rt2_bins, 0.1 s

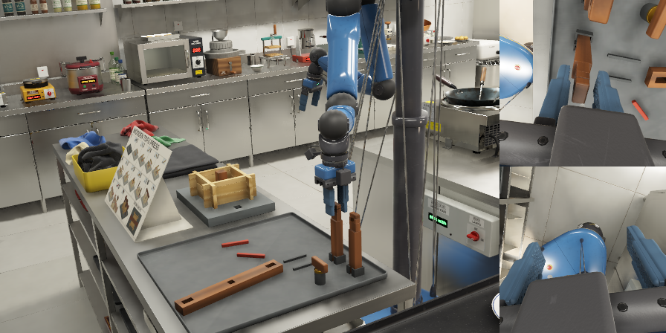R 324 -301 201, 24 -8 -97, -32 -95 0, 94. L 26 740 158, -1 -1 -100, 71 71 -1, 29. Base. Camera -210 2058 719, 32 -90 -31, -95 -31 -7

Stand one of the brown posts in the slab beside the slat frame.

0 128 128 128 128 128 128 0 128 128 128 128 128 128 254 128 128 128
